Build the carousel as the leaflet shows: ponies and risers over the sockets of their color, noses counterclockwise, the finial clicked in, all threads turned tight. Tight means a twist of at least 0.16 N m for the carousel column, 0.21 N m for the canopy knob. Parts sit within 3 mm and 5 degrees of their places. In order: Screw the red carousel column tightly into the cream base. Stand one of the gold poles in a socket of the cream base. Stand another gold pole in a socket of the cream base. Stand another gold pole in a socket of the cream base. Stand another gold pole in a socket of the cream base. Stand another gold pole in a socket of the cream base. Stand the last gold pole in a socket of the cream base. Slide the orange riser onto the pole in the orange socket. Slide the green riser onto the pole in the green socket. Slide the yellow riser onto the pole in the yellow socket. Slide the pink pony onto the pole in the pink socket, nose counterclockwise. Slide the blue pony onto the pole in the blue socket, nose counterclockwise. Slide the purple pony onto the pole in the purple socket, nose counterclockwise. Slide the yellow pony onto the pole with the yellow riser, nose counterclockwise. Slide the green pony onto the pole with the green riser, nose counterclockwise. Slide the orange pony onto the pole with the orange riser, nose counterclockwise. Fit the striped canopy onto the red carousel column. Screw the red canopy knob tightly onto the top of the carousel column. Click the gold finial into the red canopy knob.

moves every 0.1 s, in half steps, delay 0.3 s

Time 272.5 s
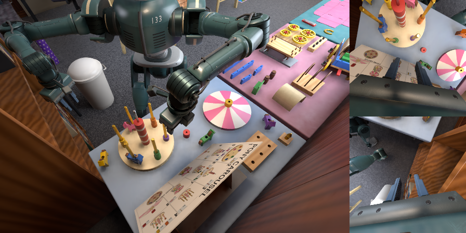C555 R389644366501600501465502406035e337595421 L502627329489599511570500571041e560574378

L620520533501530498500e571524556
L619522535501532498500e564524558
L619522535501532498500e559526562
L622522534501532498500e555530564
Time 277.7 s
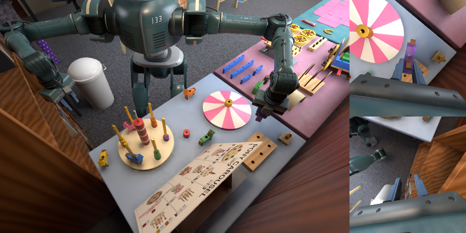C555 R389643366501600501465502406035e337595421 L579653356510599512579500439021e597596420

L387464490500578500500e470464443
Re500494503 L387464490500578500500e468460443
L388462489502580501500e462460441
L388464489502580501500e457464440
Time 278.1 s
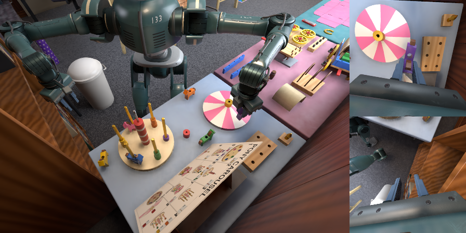C555 R389644366501600501465501406035e337595421 L556645354515599506533500405021e592590409

L387464490499580502500e450466440
L387464490499578502500e445464444
L387464490500578500500
L387462490500578500500
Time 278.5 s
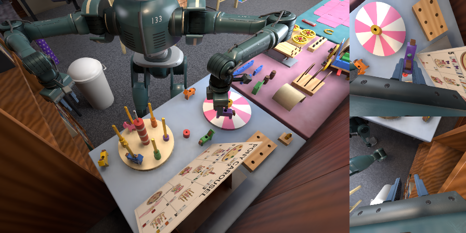C555 R389643366501600501465501406035e337594421 L535639352516599498482501402021e586584399

L386464492502580501500
L387464490502578501500e429472454
L399468491500570500500
L410470493499560502500
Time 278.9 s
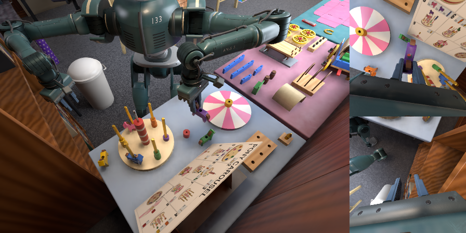C555 R389644366501600501465501406035e337594421 L512631350512599490432501427021e573577387

L431478495499546502500
L446484495499532502500
L451490496500516500500
L450496497
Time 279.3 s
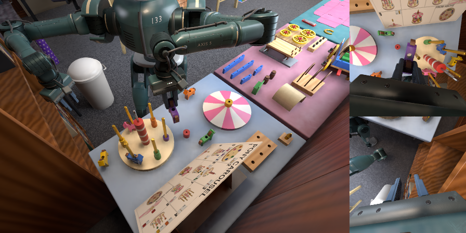C555 R389644366501600501465501406035e337594421 L488623348504599486403500474021e556572377

L464506498
L483514500499500502500e488498496
L497514500
L500508500
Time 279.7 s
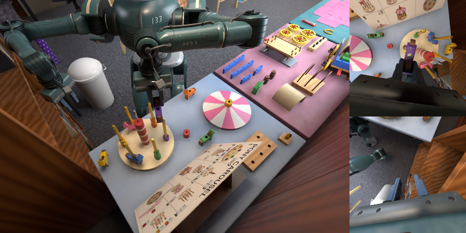C555 R389644366501600501465501406035e337594421 L478622347503599485401501485021e548572374

hold
hold
hold
L510506500
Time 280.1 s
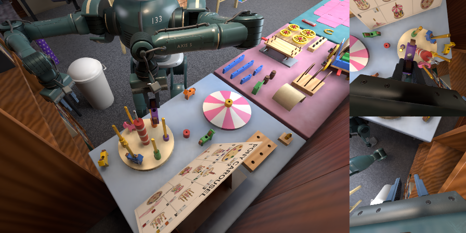C555 R389644366501600501465501406035e337594421 L477624347502599485401500485021e548572374

L520512503
L529520504
L529524504
L522526501503500500500
L512524501
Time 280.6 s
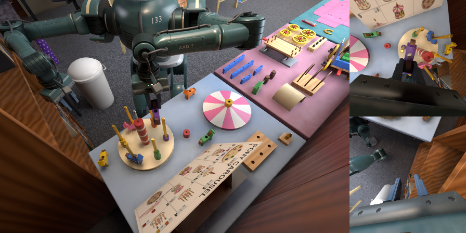C555 R389644366501600501465502406035e337594421 L479625347502599485401500485021e550572374

L503520500
L500514500
L500510500
L500510500
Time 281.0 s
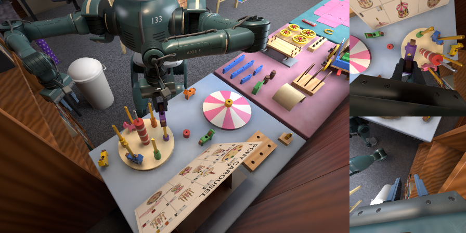C555 R389644366501600501465501406035e337594421 L483631348502599486401500485021e554576375

L500516500
L500522500
L500530500
L500540500e502512497
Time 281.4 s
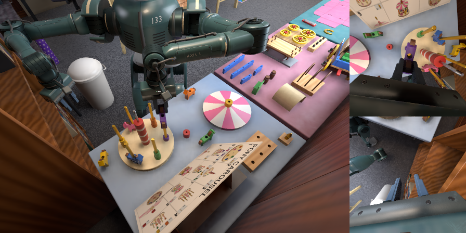C555 R389644366501600501465501406035e337594421 L483634348502599486401500485021e554577374

L500554500e499518494
L500566500e499526492
L500576500e496534489
L500582500e496536489
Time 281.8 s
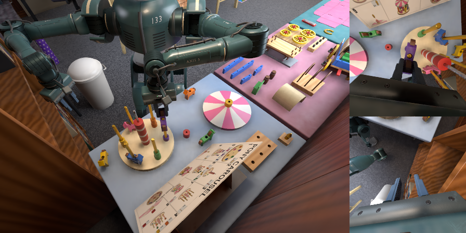C555 R389644366501600501465501406035e337594421 L483641348502599486401500485021e554580373

L499578502
L499568502
L500554500
L501542498
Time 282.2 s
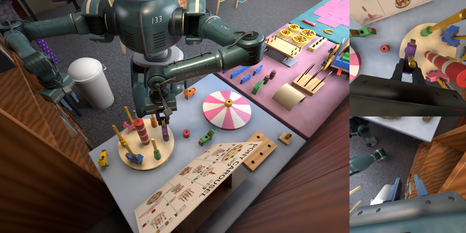C555 R389643366501600501465501406035e337594421 L483655348503599486401500485021e554586371

L500528500
L500516500
L500508500
hold
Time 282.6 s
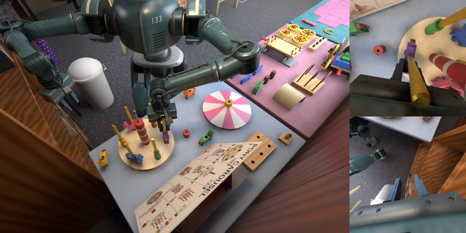C555 R389644366501600501465501406035e337594421 L483668348502599486401500485021e553593370

hold
L500504500500500500513
hold
hold
hold
